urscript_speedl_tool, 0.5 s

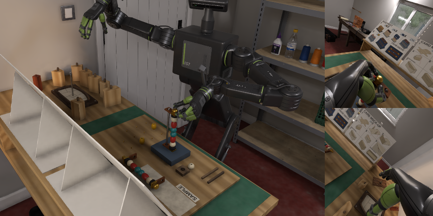R -290 415 1391, 0 100 0, -61 0 -79, 96, tips 15 -12 123, 21 106 124, 4 106 125, -13 107 122, -28 104 102. L 71 597 1005, -90 43 -11, -11 2 99, 17, tips 17 -24 106, 17 -70 108, 7 -44 75, -10 -40 66, -21 -39 60. Base. Camera 817, 2 50 87, 100 -5 0

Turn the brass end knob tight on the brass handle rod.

speedl(in_tool([0.000, 0.000, 0.000, 0.00, 0.00, 0.00]), a=5) # right
rq_move(0) # right
set_thumb([0.000, 0.000, 0.000]) # right
set_index([0.000, 0.000, 0.000]) # right
set_middle([0.000, 0.000, 0.000]) # right
set_ring([0.000, 0.000, 0.000]) # right
set_little([0.000, 0.000, 0.000]) # right
speedl(in_tool([0.002, -0.001, 0.004, 0.00, 0.00, 0.00]), a=5) # left
rq_move(233) # left
set_thumb([0.002, -0.010, 0.000]) # left
set_index([0.002, 0.017, 0.001]) # left
set_middle([0.000, 0.000, 0.000]) # left
set_ring([0.000, 0.000, 0.000]) # left
set_little([0.000, 0.000, 0.000]) # left
set_base([0.000, 0.000, 0.000])
